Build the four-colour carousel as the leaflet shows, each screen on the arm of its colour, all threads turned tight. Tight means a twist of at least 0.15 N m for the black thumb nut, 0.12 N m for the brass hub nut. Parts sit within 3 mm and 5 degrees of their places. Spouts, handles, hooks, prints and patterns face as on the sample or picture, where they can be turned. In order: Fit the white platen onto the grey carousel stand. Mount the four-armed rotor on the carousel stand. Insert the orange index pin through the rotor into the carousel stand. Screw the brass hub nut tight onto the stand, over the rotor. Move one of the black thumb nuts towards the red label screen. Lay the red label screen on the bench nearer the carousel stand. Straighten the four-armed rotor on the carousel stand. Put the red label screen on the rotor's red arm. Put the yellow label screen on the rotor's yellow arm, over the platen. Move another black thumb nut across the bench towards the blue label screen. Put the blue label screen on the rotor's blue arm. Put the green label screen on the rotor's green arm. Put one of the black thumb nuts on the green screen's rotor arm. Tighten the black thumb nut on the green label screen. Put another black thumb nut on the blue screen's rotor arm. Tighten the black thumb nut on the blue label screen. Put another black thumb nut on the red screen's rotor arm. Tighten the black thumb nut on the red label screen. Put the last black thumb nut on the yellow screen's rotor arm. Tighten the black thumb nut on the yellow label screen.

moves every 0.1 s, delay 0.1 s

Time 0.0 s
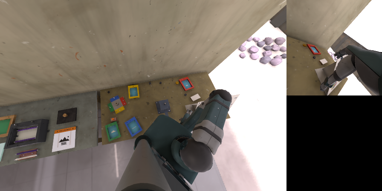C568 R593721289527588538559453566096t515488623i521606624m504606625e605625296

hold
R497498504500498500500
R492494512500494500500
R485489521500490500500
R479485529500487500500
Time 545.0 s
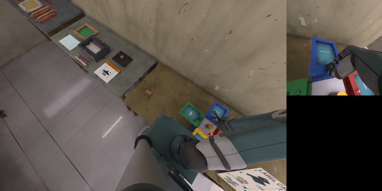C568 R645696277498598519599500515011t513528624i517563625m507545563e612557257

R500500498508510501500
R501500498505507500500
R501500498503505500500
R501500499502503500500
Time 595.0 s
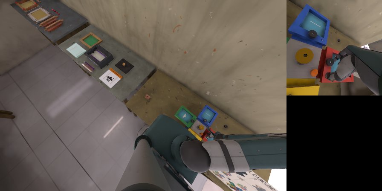C568 R644726246483597485593520529029t515516624i515578626m506544574e630581242

R502500506
hold
hold
R500500501
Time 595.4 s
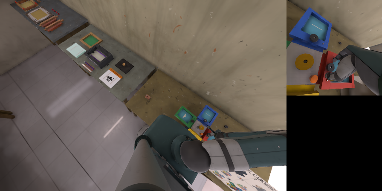C568 R646726248484597484592520532029t515516624i515578626m506544574e630581244

hold
hold
R500500500
hold
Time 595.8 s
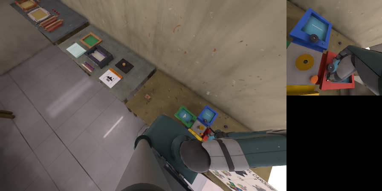C568 R646726248484597484592520532029t515516624i515578626m506544574e630581244

hold
R500501500499498497500t500505500i501495500
R499502500499496494500
R498503500498494490500t500501500i501497500
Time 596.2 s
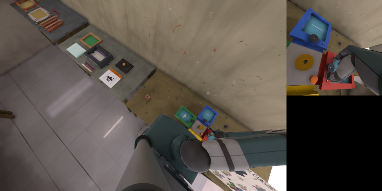C568 R646727249486598484592519533028t515517624i515577626m506544574e630581244

R497503501497491487500t500507499i500491498m500500498
R497504501496489486500t500502500i500496499m501500500
R497504501495489487500t500509498i500490498m500500498
R498502501493487490500t499498501i499504501m500500501
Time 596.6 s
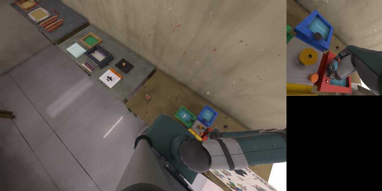C568 R646728249505598479589505544018t516523624i516569625m506544573e632587245

R498501501491486492500
R498501501491487493500t499496501
R498501501492489494500i500502500
R499501501495492496500
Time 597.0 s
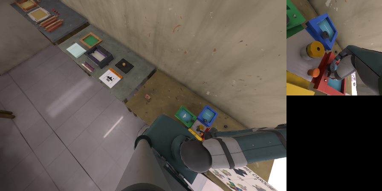C568 R645728249524592470578500562022t515521625i515572626m506544574e633593248

R499500501497495498500
R500500500498498499500
hold
hold
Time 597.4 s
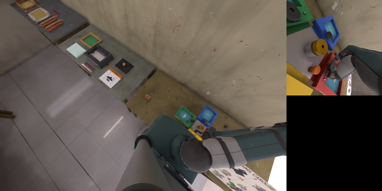C568 R645728249529590467574500567022t515521625i515572625m506544574e633594248

Rt500506500i500495500
hold
Rt500506500
Rt500501500i500495500
